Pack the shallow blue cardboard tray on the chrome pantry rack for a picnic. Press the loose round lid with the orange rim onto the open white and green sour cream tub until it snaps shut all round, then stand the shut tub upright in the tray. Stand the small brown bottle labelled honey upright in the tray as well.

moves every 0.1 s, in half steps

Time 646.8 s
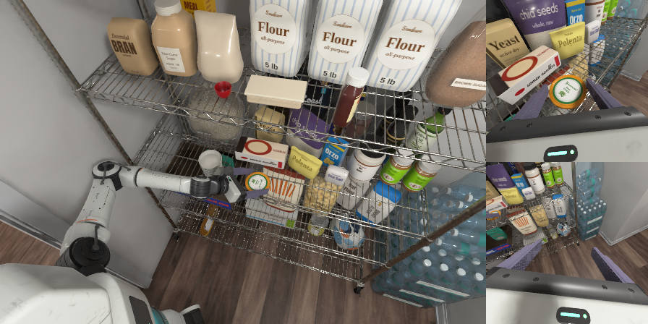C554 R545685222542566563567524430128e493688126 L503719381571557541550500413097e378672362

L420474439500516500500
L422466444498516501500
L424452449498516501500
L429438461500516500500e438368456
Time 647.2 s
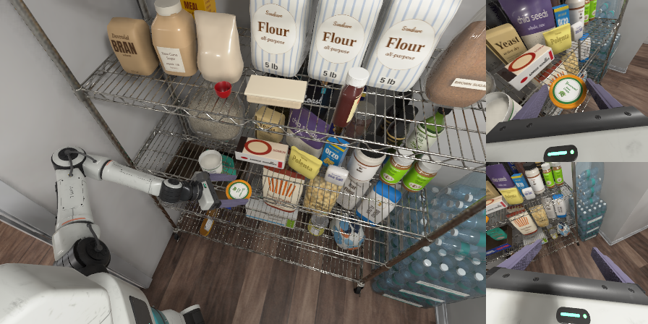C554 R545685222542566563567524430128e493688126 L483710367576557531538500407097e362648359

L437430489498514501500
L442426516497512500500
L441434539499508498500
L434448555500504500500
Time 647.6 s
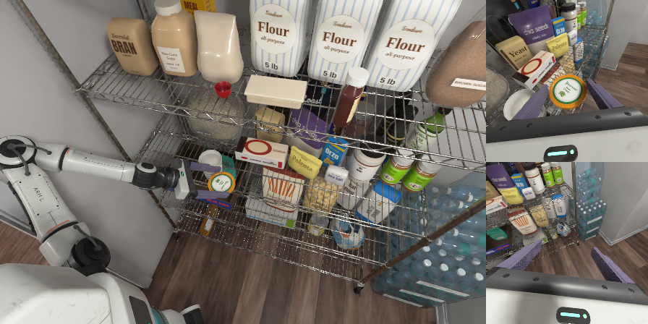C554 R545685222542566563567524430128e493688126 L469695369578557524530500404097e351620343

L425468560
L418484558500502500500
L414496551e491470460
L419504541
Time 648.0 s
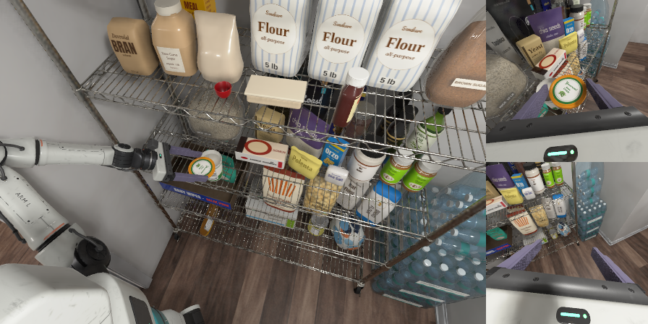C554 R545685222542566563567524430128e493688126 L451690382579557523528500404097e351605330

L438506530
L459506520501500502500
L479504510
hold
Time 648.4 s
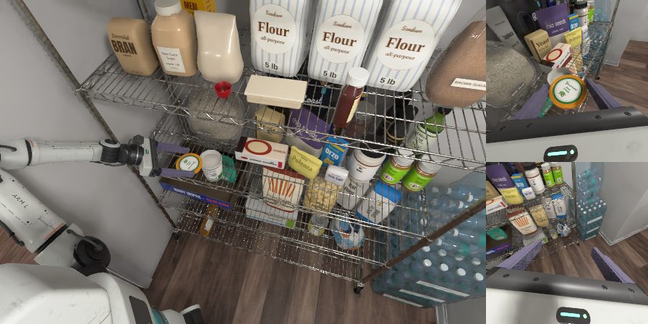C554 R545685222542566563567524430128e493688126 L441691386579557523528500404097e350604328

hold
L502500499
hold
hold
hold
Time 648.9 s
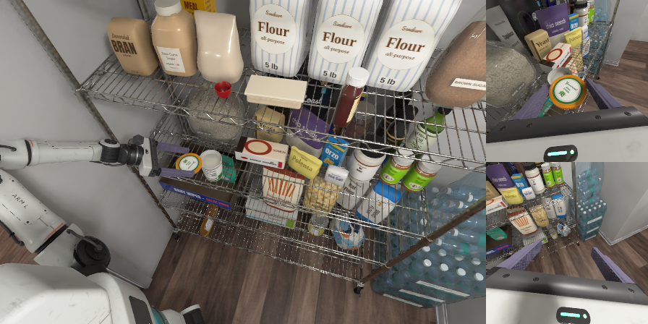C554 R545685222542566563567524430128e493688126 L441691386578558523528500404097e350604328

L518502511
L539506524
L553510533
L560510538
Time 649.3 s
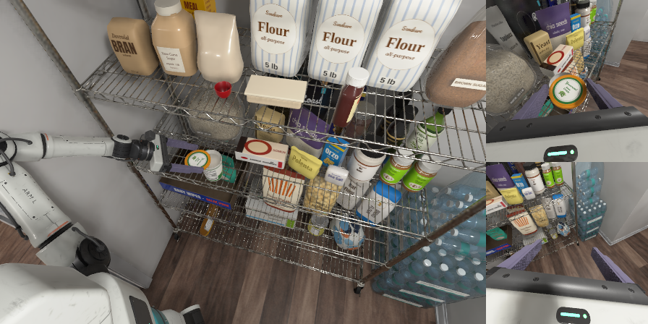C554 R545685222542566563567524430128e493688126 L448692391578558523528500404097e354606335

L557512538
L549518532
L527524519
L507524505
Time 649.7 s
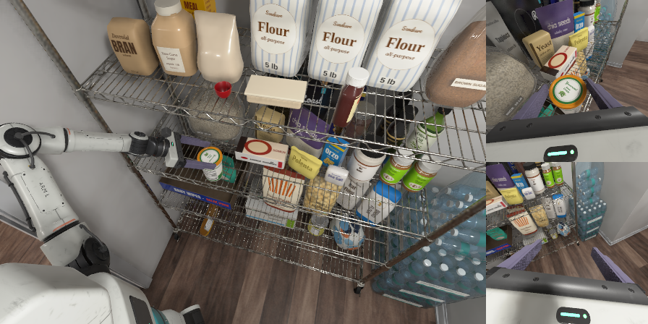C554 R545685222542566563567524430128e493688126 L458697398578558523528500404097e360611344

L500520500
L502516499
L500508500
hold
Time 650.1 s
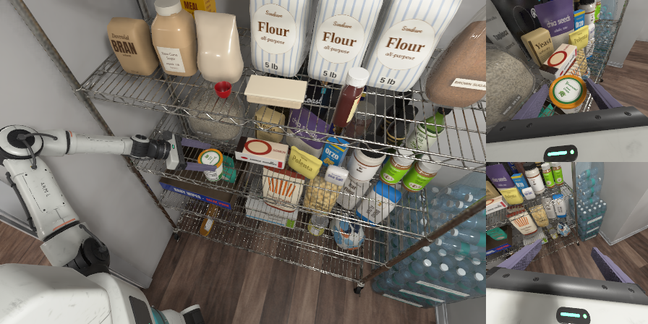C554 R545685222542566563567524430128e493688126 L459700398579557523528500404097e359614346

hold
hold
hold
L500502500500500500513
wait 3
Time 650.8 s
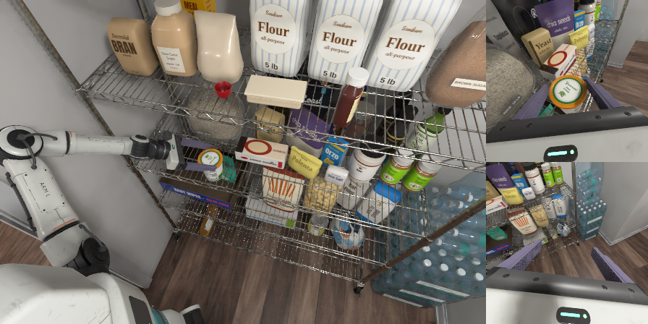C554 R545685222542566563567524430128e493688126 L458700397579557523528500404107e359614346

hold
hold
L500494500
L497484500
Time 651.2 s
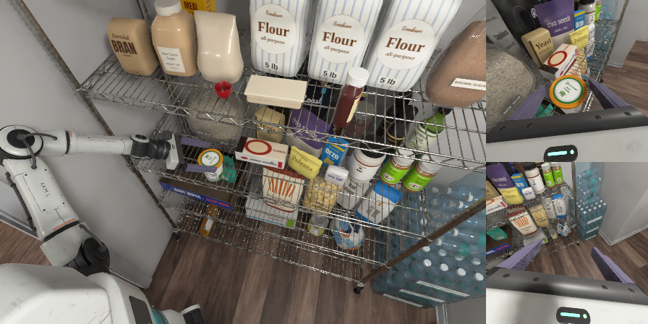C554 R545685222542566563567524430128e493688126 L458700398579557523528500404110e359614346

L496478498
L499476498
L500482500
hold
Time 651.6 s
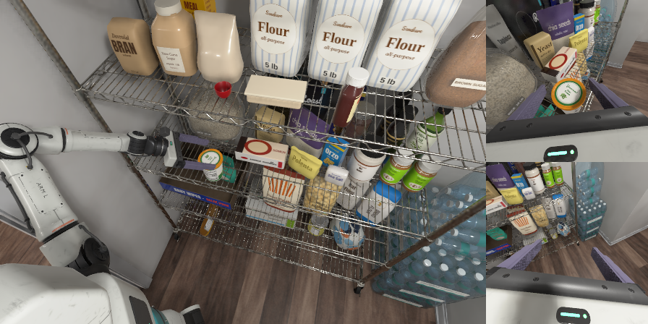C554 R545685222542566563567524430128e493688126 L458695397579557523528500404110e360610343

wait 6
L500500500500500500460
L500500500500500500460
L500500500500500500460
hold
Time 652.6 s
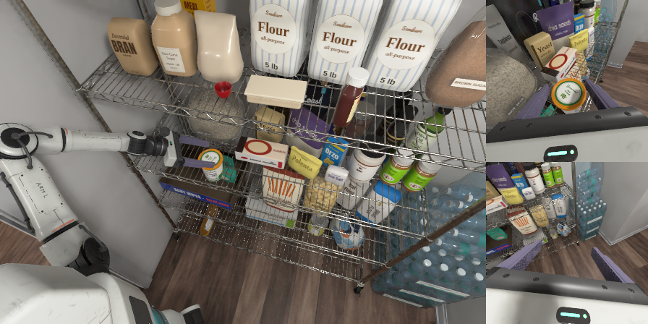C554 R545685222542566563567524430128e493688126 L458695397579557523528500404081e360610343

L500500500500500500472
hold
hold
hold
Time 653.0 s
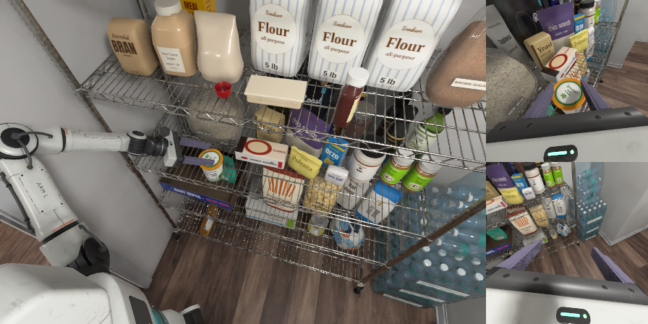C554 R545685222542566563567524430128e493688126 L458695397579557523528500404064e360610343

hold
hold
L500506500
L502518499
L502528499
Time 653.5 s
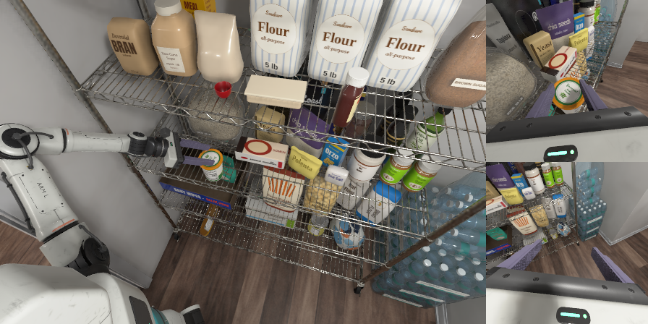C554 R545685222542566563567524430128e493688126 L458697397579557523528500404064e360611344

L500530500
L497536500
L496548501
L494560500
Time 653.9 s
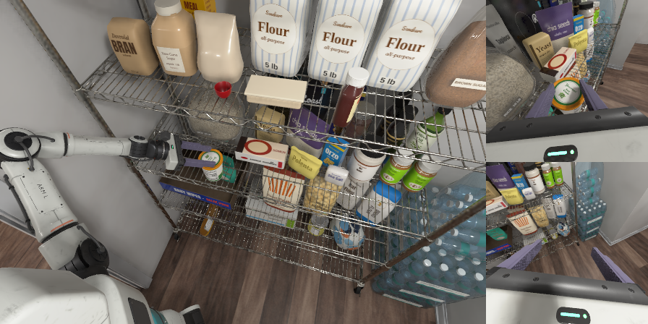C554 R545685221542565563567524430128e493688126 L459698397581554523527501404064e357617346

L493570501
L490576501
hold
L487570501
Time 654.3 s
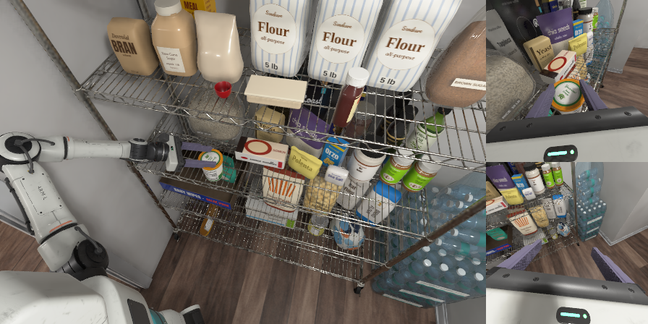C554 R545685221542565563567525430128e493688126 L460698397583551524527501404064e355620347

L487554501
L489536502
L491512502
L494496500
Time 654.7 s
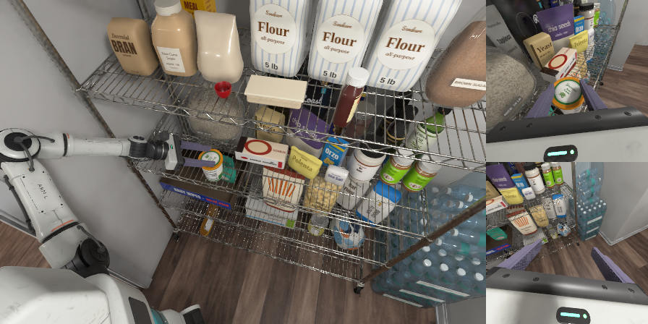C554 R545685221542566563567524430128e493688126 L458698397580555523528500404064e358615345

L499482498
L499478498500500503540
L499488498500500503540
L500498500498502501540
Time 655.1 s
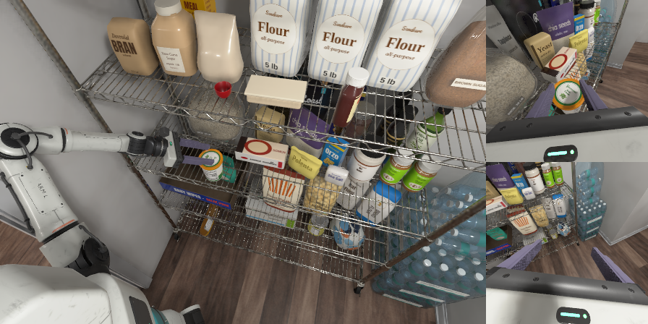C554 R545685222542566563567524430128e493688126 L458695397579557523528500404065e361609343

L500502500500500500540
L498500501500500500524
L500500500500500500500
hold
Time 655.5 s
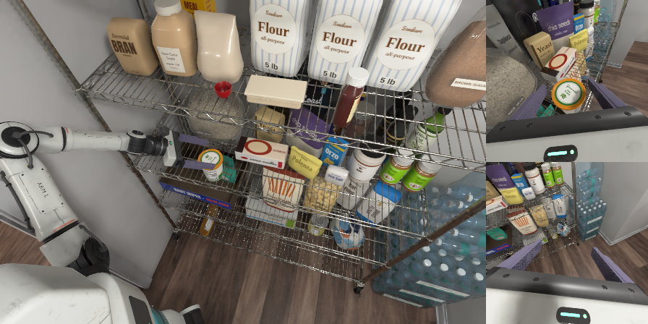C554 R545685222542566563567524430128e493688126 L458695397579558523528500404111e361609343

hold
hold
hold
L505518503500500497500
L512540505502500496495
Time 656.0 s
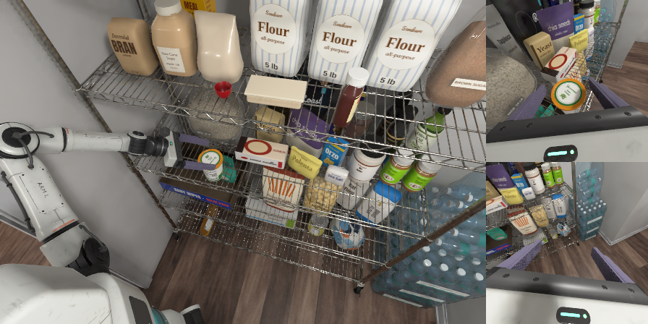C554 R545685222542566563567524430128e493688126 L458696397579557523528500404111e361611344

L519558507502500493500
L522566507503500492500
L518564503502500493500
L511554501502500496495
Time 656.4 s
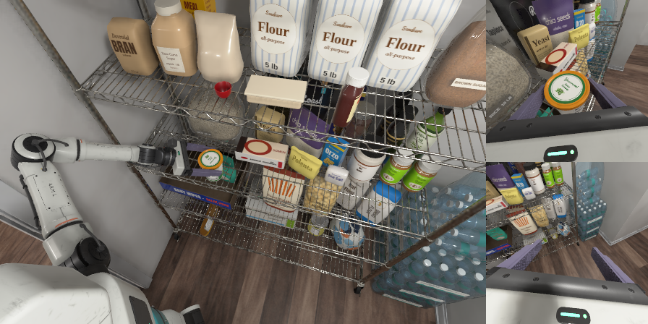C554 R545685222542566563567524430128e493688126 L463710399582552523528500404106e356629352

L506542500502500499495
L503532500500500500495
L500518500498500501495
L500504500500498500495
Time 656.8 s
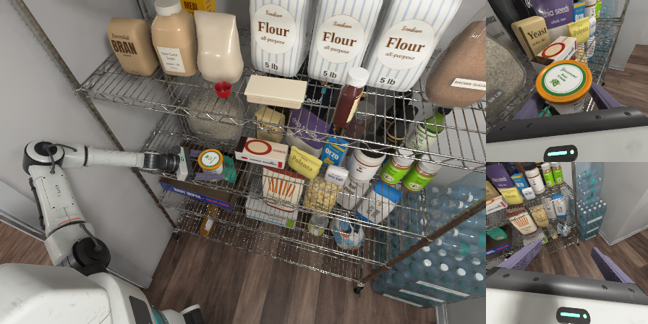C554 R545685222542566563567524430128e493688126 L463717399583551523527500404096e356637354

L500500500500498500495
L500500500500500500495
L498500501500500500495
L500500500500500500495
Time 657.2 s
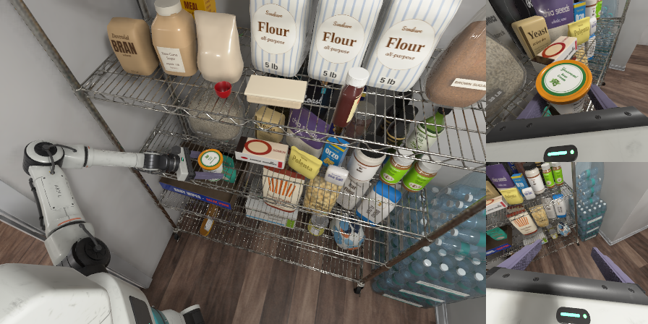C554 R545685222542566563567524430128e493688126 L463717399582551524528500404086e355637354

L500500500500500500495
hold
L500500500500500500495
hold
L500500500500500500505
hold
L496492498500500500505e497496497
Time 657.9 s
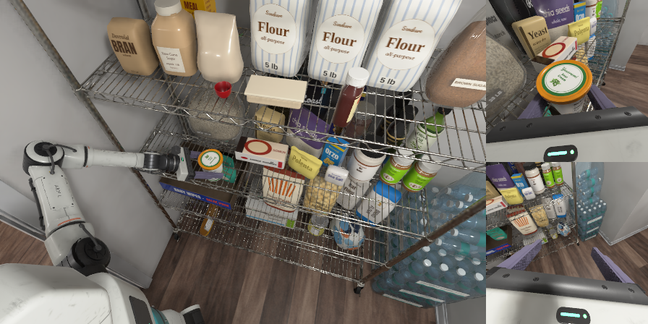C554 R545685222542566563567524430128e493688126 L463717399582551524528500404082e355637354

L493478498e492482491
L493468498e496472490
L490468495e498470489
L495478497e495484491
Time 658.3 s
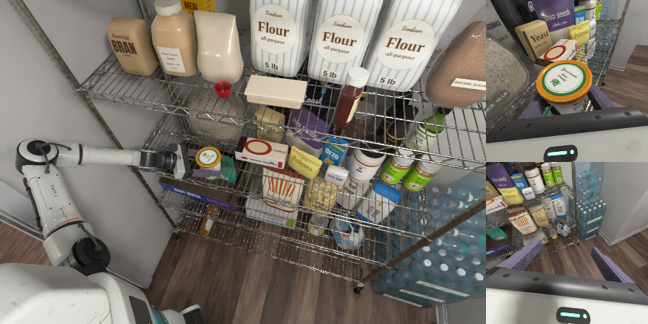C554 R545685222542566563567524430128e493688126 L462712398582552524528500404082e354632351

hold
hold
L500496482500508500500
L500494460500516500500
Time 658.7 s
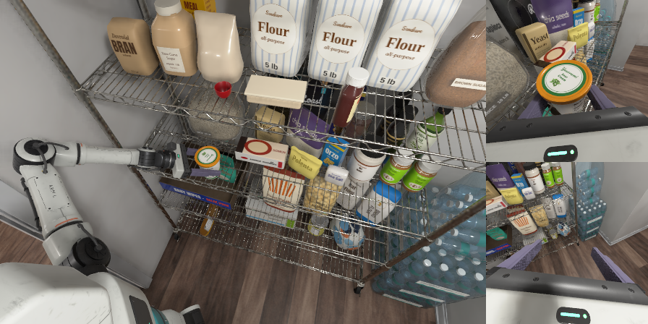C554 R545685222542566563567524430128e493688126 L462711398583551523527500404082e354631351

L498492440500524500500
L498494422500532500500e517462496
L496498413500534500500e521464497
L493506413500534500500e521472500
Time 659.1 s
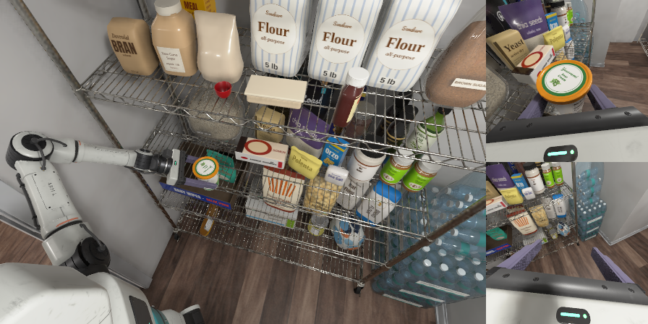C554 R545685222542566563567524430128e493688126 L461710381586552503504500400082e357624350

L486522414500536500500e519490507
L479544418500534500500e522504516
L470566436500524500500e516528521
L462582459500512500500
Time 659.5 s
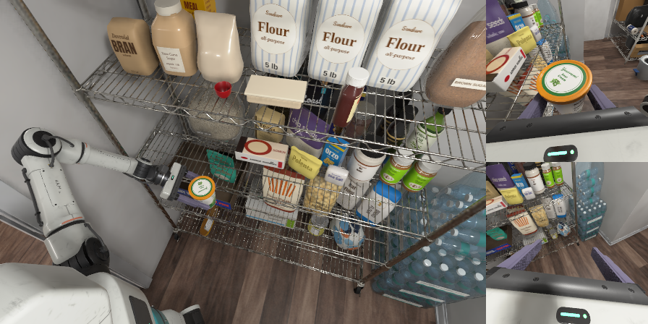C554 R545685222542566563567524430128e493688126 L457720363584551483480500402082e361625353

L457590484500502500500
L456592504498492501500
L454592517498482501500
L450588528501476502500
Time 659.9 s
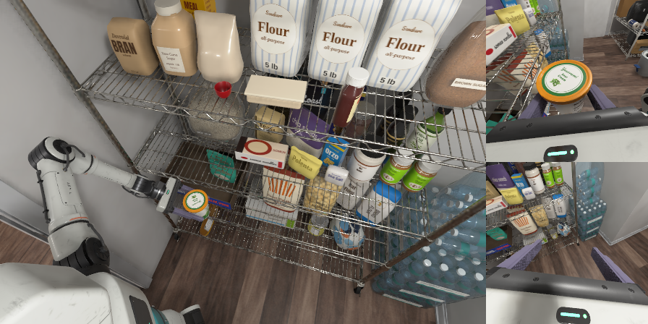C554 R545685222542566563567524430128e493688126 L447741363585551487485500401082e360639357

L448578535501470502500
L447570536500466503500
L448558535500464503500
L450544533500464500500
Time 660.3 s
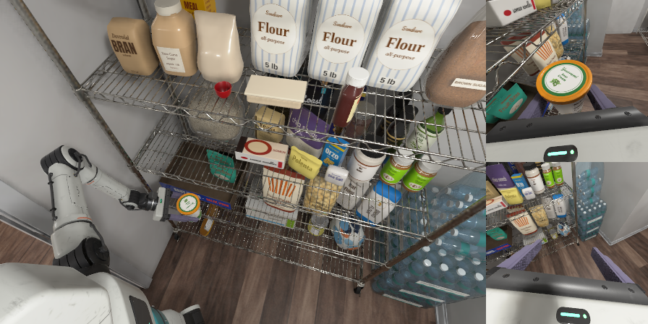C554 R545685222542566563567524430128e493688126 L436757371585551509510500401082e360649358

L451532529500466500500
L454526527500466500500
L454518524500464500500
L455512521498464501500
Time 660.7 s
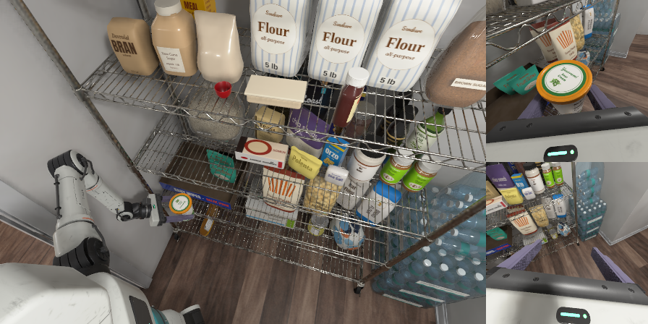C554 R545685222542566563567524430128e493688126 L426763376581551529533500406082e360655358

L458506518498464501500
L458504516500464500500
L458504516500464500500
L459502514500466500500
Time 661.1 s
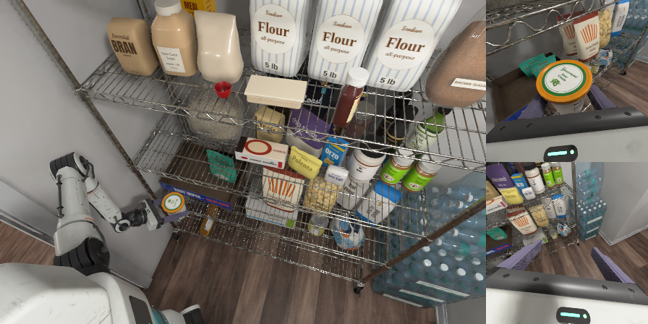C554 R545685222542566563567524430128e493688126 L415765381568552553561500421082e360657358

L459500514500466500500
L461502513500464500500
L464504513500464500500
L465504515500466500500
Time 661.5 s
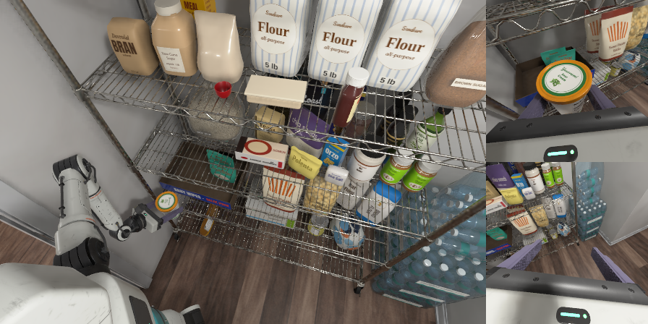C554 R545685222542566563567524430128e493688126 L406766384550552569581500441082e361660358

L465506515500466500500
L466506513500468500500
L475504508500476500500
L486502505500484500500
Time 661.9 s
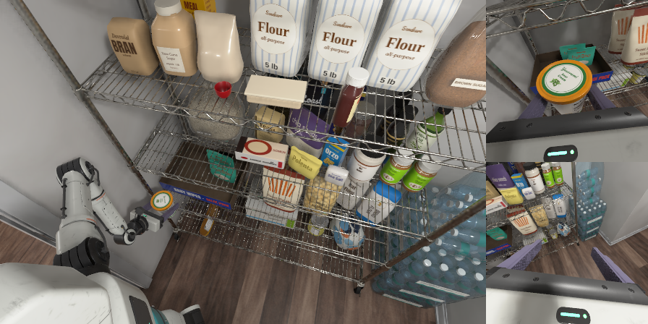C554 R545685222542566563567524430128e493688126 L400768387534552578591500460082e361663358

L493500504
hold
hold
hold
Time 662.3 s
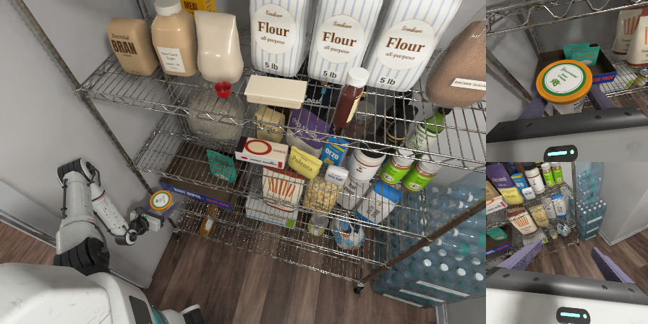C554 R545685222542566563567524430128e493688126 L398768387530552580593500464082e361664358

R500504500 L499502498
R500518500e500518500 L499516498e501518502
R500534500e500534500 L502532499e501534502
R500546500e497544500 L502542499e500546500
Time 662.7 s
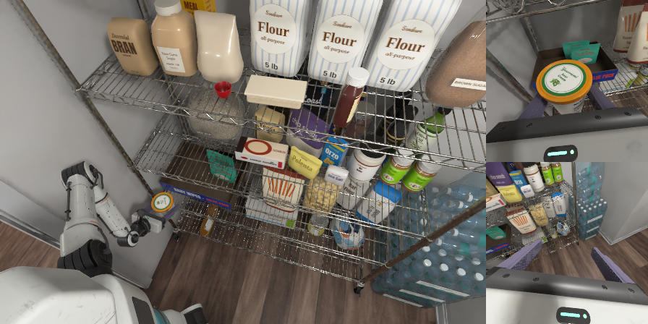C554 R545690222542566563567524430128e492692126 L398773387531552580593500464082e362668358

R502550499e494548500 L499546498e502548499
R499546498e497546500 L499544498e500546500
R499538498e503538500 L500536500e500538500
R500524500e507526499 L500522500e498524501
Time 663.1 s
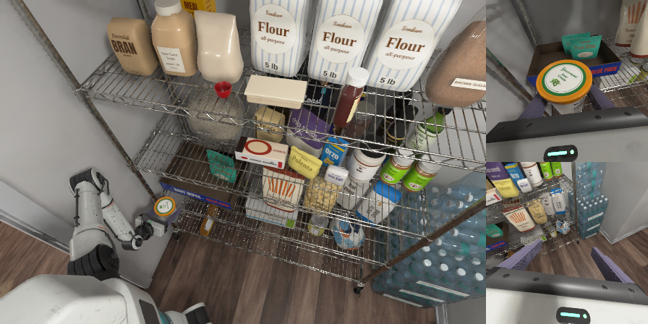C554 R545700222542566563567524430128e492702126 L398783387531552580593500464082e362678358

Re507510499 L500506500
hold
hold
hold
hold
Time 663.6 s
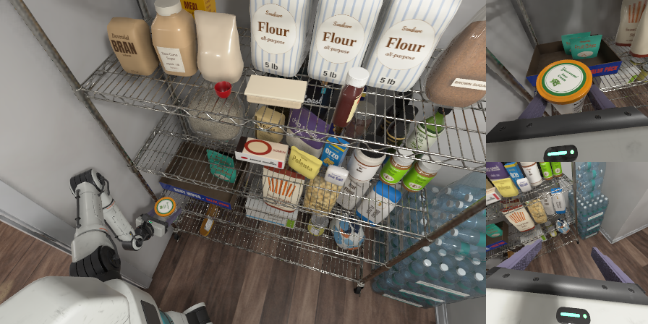C554 R545700222542566563567524430128e493703126 L398783387531552580593500464082e362679358

L509498519503498497500
L518496542506498498500
L528496566507500496500
L533496580510502496500
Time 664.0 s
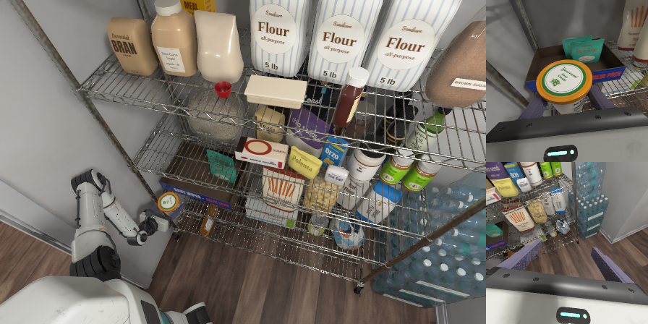C554 R545700222542566563567524430128e493703126 L402783396531548582594500465082e362680358

L535496586510500496500
L537494588512500495500
L535492589512500495500
L535494589512500495500
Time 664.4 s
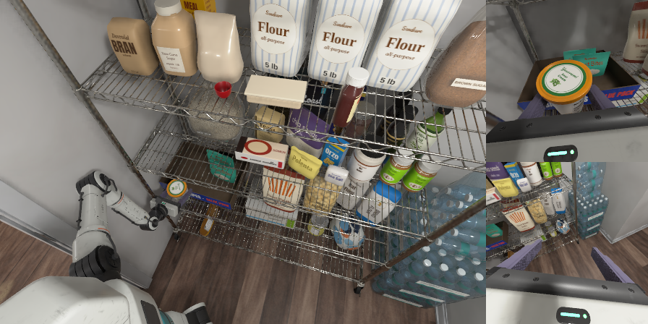C554 R545700222542566563567524430128e493703126 L409783416533540586593500464082e365684359

L537494588510500496500
L534498585509500498500
L529514573503498497500
L523534557496500501500
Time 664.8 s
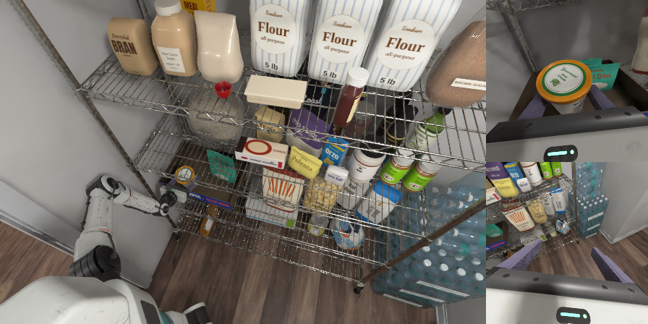C554 R545700222542566563567524430128e493703126 L417784435533534588594500465082e370692358

L516552539487500506500
L510562526481500509500
L509564519480500507500
L506562516482500507500
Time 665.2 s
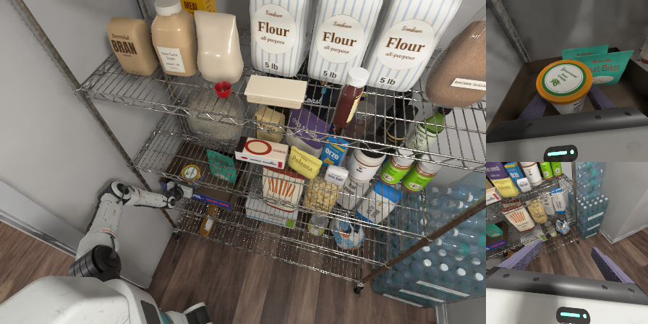C554 R545700222542566563567524430128e493703126 L419795442532544584593500464082e376700357

L505548512488500505500
L502532506
R500500497 L500522503498498501500
L500518500
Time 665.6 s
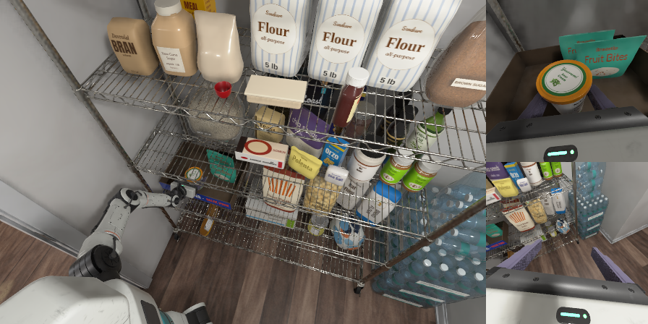C554 R545700222542566563567524430128e493703126 L420806444530551580594500465082e381707355

L500510500
hold
hold
L500506497500500500524
hold
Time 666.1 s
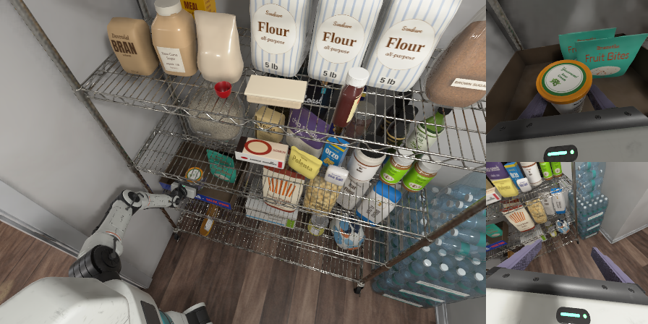C554 R545700222542566563567524430128e493703126 L420807444530551581594500465082e382709354

hold
hold
L499504498
R500500500
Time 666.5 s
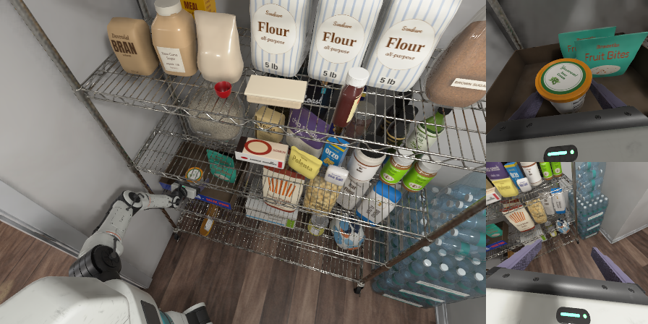C554 R545700222542566563567524430128e493703126 L420808444530551581594500465106e382709354

L497498497
L494486484
L488472468
L482458452
